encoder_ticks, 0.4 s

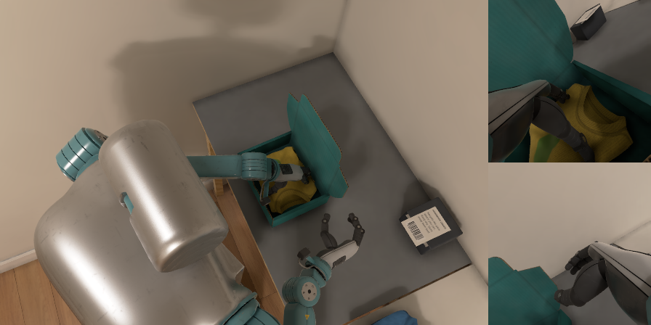R joints -11 35 -27 130 -41 -40 145, 436 -168 182, 70 67 -26, 69 -72 0, 45, tips 15 16 124, 21 76 125, 4 77 125. L joints 25 11 -46 96 5 -66 26, 464 21 24, 3 -1 -100, -92 39 -4, 96, tips 15 16 120, 21 -104 125, 4 -105 125. Torso joints 345. Base. Camera 15 -260 1254, 30 32 -90, 73 -69 0
1928,2448,1735,3523,1579,1595,3701,45,15,16,124,21,76,125,4,77,125,2328,2169,1524,3140,2100,1299,2349,96,15,16,120,21,-104,125,4,-105,125,345,0,0,2048

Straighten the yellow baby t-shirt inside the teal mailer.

1929,2448,1735,3523,1580,1594,3700,45,15,16,124,21,76,125,4,76,125,2335,2164,1524,3126,2103,1303,2347,63,16,-17,127,20,-86,129,4,-93,125,344,0,0,2048
